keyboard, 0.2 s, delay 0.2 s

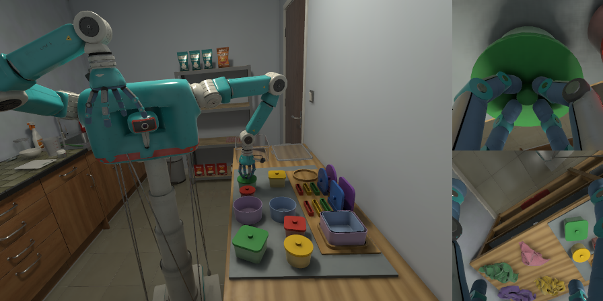R -308 99 608, 0 100 0, 99 0 15, 126, tips 0 -73 123, 72 0 123, 0 72 123, -72 0 123. L 64 552 1095, -6 100 2, 29 4 -96, 19, tips 0 15 124, 17 0 124, 0 -17 124, -16 0 124. Base. Camera 1485, -3 34 94, 100 9 0

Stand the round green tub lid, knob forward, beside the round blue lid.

L> x18 thumb 0 -14 -9 index -19 0 -13 middle 0 19 -14 ring 19 0 -14
